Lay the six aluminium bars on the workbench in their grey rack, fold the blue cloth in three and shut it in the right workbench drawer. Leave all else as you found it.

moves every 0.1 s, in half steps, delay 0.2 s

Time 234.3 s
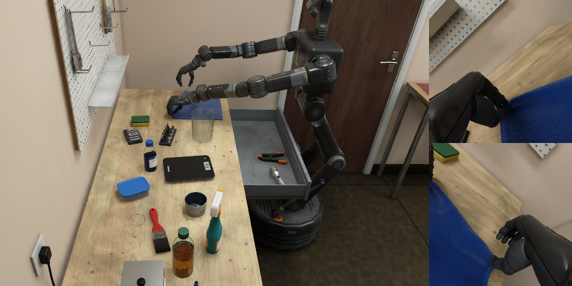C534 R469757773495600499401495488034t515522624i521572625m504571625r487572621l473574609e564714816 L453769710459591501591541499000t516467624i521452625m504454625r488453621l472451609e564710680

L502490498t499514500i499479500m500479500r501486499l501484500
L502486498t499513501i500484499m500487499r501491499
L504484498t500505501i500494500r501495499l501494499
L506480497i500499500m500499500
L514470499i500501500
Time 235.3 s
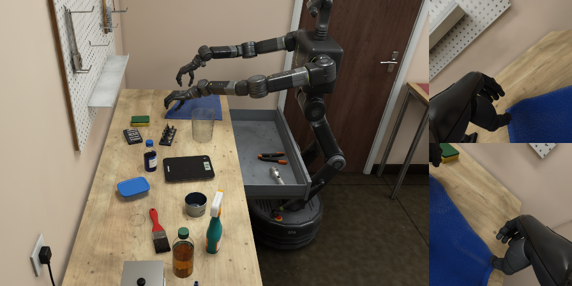C534 R469757773495600499401495488034t515522624i521572625m504571625r487572621l473574609e564714816 L456761711460592501592540499035t515478625i521428625m504428625r488428621l472426609e563705670

L557496513500496452500
L551498511500498458500
L533498507501500472500
L516498503
hold
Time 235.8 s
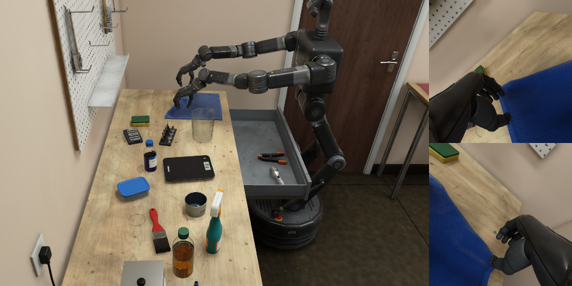C534 R469757773495600499401495488034t515522624i521572625m504571625r487572621l473574609e564714816 L471759714494600500600506502035t515478625i521428625m504428625r488428621l472426609e562697668

hold
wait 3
L500498500
hold
hold
L504498498
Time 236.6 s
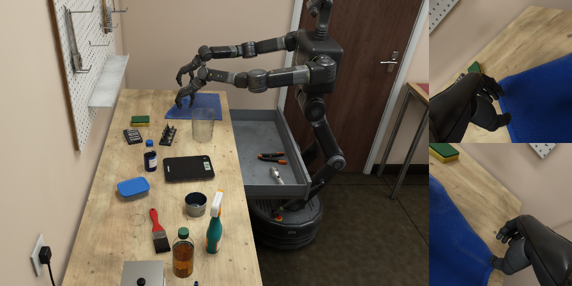C534 R469757773495600499401495488034t515522624i521572625m504571625r487572621l473574609e564714816 L473759714500600500600500502035t515478625i521428625m504428625r488428621l472426609e562697669

hold
R504500500t500497500i500503500m500503500r500503500l500503500 L504500496
R503512510500506496500t500495500i500505500m500505500r500505500l500505500 L502512496
R504528520501512494500i500504500 L497526494
R504534522501514492500 L498532496
R504532518501510494500 L498530496
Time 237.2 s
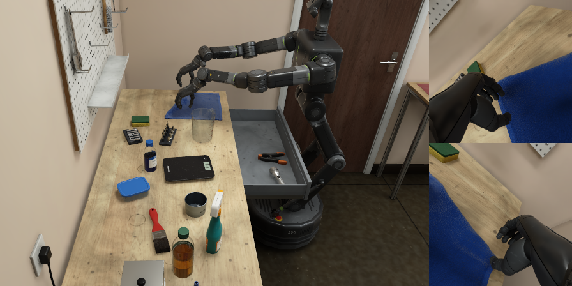C534 R469758774496600499401496490039t515520624i521574625m504574625r487575621l473577609e564714816 L473760714500600500600500502035t515478625i521428625m504428625r488428621l472426609e562697669

R503524512500506496500 L500524498
R503522506 L502518496
R504520502 L504516496
R504520500 L504516498
R502518498 L502514500
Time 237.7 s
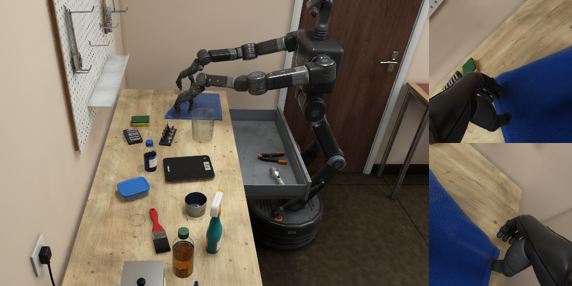C534 R469766778501600500400501497044t515517624i521576625m504576625r487577621l473579609e564716815 L471768713500600500600500502035t515478625i521428625m504428625r488428621l472426609e562702673

R502516498 L502512500
R502510498 L504508498
hold
L504498498
hold
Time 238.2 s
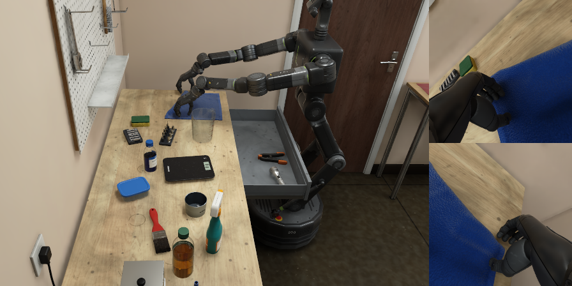C534 R469771778501600500400501497044t515517624i521576625m504576625r487577621l473579609e565718814 L471772713500600500600500502035t515478625i521428625m504428625r488428621l472426609e563704674

hold
Rt500506500i500495500m500495500r500495500l500495500
hold
Ri500495500m500495500r500495500l500495500
Rt500504500i500495500m500495500r500495500l500495500
Rt500504500i500495500m500495500r500495500l500495500
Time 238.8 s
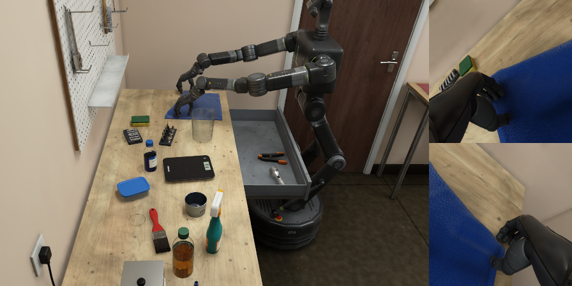C534 R469771778501600500400501497033t515523624i521571625m504571625r487572621l473574609e565718813 L471772713500600500600500502035t515478625i521428625m504428625r488428621l472426609e563704674

Ri500495500m500495500r500495500l500495500
Rt500504500i500495500m500495500r500495500l500495500
Rt500504500i500495500m500495500r500495500l500495500
Rt500504500i500494500m500495500r500495500l500495500
Rt500504500i500494500m500495500r500495500l500495500
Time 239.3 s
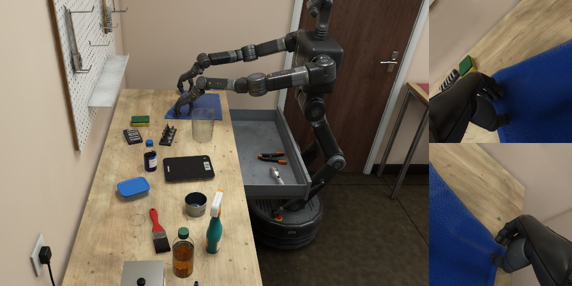C534 R469771778501600500400501497022t515527624i521564626m504564625r487565621l473567609e565718813 L471772713500600500600500502035t515478625i521428625m504428625r488428621l472426609e563704674

Rt500504500i500494500m500495500r500495500l500495500
Rt500504500i500494500m500495500r500495500l500495500
Rt500505500i500494500m500495500r500495500l500495500
Rt500505500i500493500m500495500r500495500l500495500
Rt500506500i500493499m500494500r500495500l500495500
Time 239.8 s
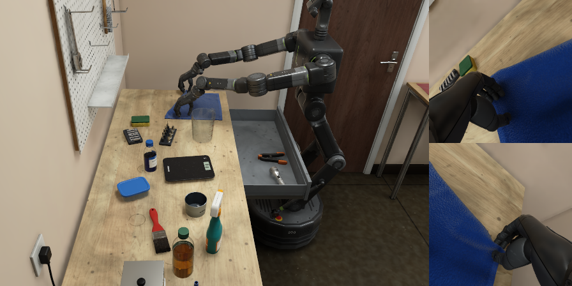C534 R469771778501600500400501497008t515533625i521556626m504557626r487557622l473559609e565718814 L471772713500600500600500502035t515478625i521428625m504428625r488428621l472426609e563704674

Rt500507499i500493498m500494499r500495500l500495500
Rt500504499m500493499r500495500l500495500
Rt501511497i499494498m500497498r500495500l500495500
Rt502522493i498489496m500495497
Rt504532487i498484493m501493495
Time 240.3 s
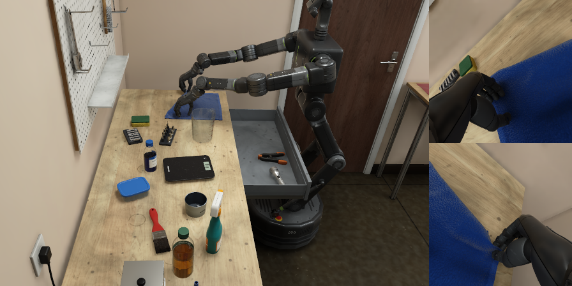C534 R469771778501600500400501497003t514533626i522551626m504551626r487550622l473551609e565718813 L471772713500600500600500502035t515478625i521428625m504428625r488428621l472426609e563704674

Rt504534485i498483492m501491495
hold
hold
hold
Rt505532486
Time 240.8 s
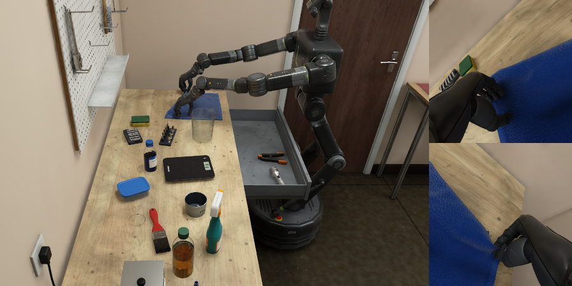C534 R469771778501600500400501497000t514535625i520551626m504551626r487547622l473549609e565718813 L471772713500600500600500502035t515478625i521428625m504428625r488428621l472426609e563704674

L504498500
L504502500
L504504498
L504506498
L504506498
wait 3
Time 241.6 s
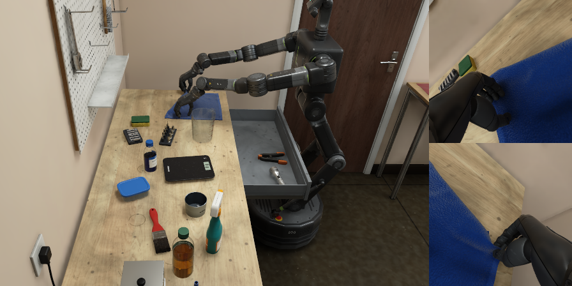C534 R469770778501600500400501497000t514536625i520551626m504551626r487547622l473549609e565718813 L471772713500600500600500502035t515478625i521428625m504428625r488428621l472426609e563705675

L504506498t500499499
hold
hold
Lm500500501
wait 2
Lt500496500i500505500m500505500r500505500l500506500
hold
Li500505500m500505500r500505500l500505500
L506504497t500497500i500505500m500505500r500505500l500505500
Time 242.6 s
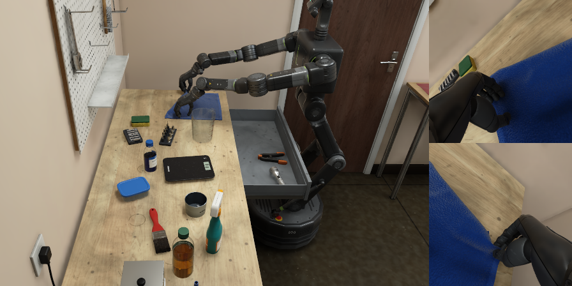C534 R469771778501600500400501497000t514536625i520551626m504551626r487547622l473549609e564718813 L471772713499600500600501502029t515476624i521432625m504432625r488432621l472431609e563705675

Lt500497500i500505500m500505500r500505500l500505500
Lt500497500i500505500m500505500r500505500l500505500
Lt500496500i500505500m500505500r500505500l500505500
Lt500496500i500506500m500505500r500505500l500505500
Lt500496500i500506500m500505500r500505500l501505500
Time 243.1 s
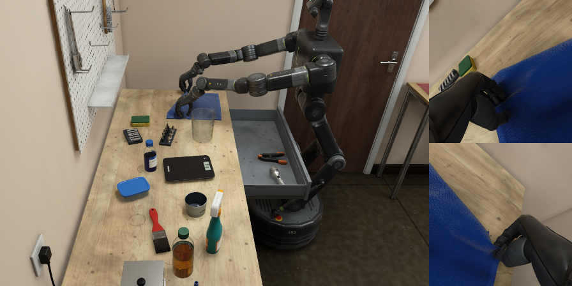C534 R469771778501600500400501497000t514536625i520551626m504551626r487547622l473549609e564718813 L471772713499600500600501502021t515474624i521437626m504439625r488438622l472437609e563705675

L506506497t500495500i500506500m500505500r500505500l501505500
Lt500495500i500506499m500505500r500505500l500505500
Lt500495500i500507499m500505500r500505500l500504500
Lt500495500i500506500m500505500r500505500l500505500
Lt500494500i500505500m500505500r500505500l500505500
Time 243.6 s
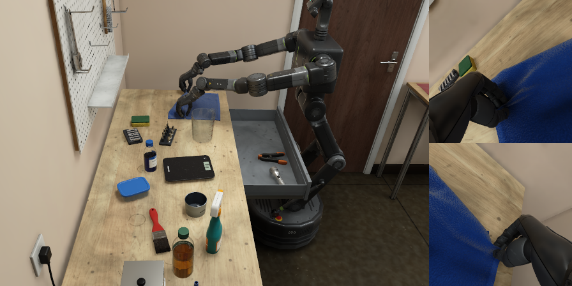C534 R469771778501600500400501497000t514536625i520551626m504551626r487547622l473549609e564718813 L471772713499600501600501502007t515468624i521445625m504446625r488446622l472445609e563705675

Lt500493500i500506499m500505500r500505500
Lt501491498m500502499
L504506496t502479493i499512496m501506497
Lt503469487i498517492m501509495
Lt503467486i497518492
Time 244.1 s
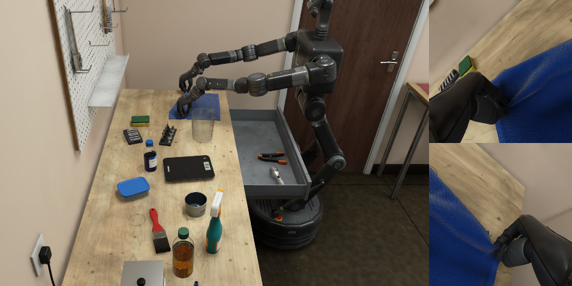C534 R469771778501600500400501497000t514536625i520551626m504551626r487547622l473549609e564718813 L471772713500600500600500502002t515466626i521449626m504450626r488453622l472451609e563705675

L506504497m501510496
hold
L504504498i496518492
Lt502468486
Lm500509495
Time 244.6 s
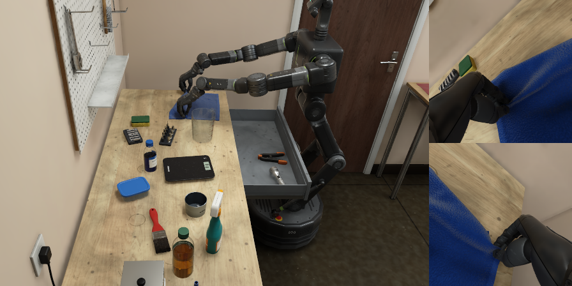C534 R469771778501600500400501497000t514536625i520551626m504551626r487547622l473549609e564718813 L471772713500600500600500502000t516464625i524450626m504451626r488453622l472451609e563705675

Li497519492
hold
hold
R504488500 L506494495
R506470499500500502500 L508478495
R512452499 L512456497
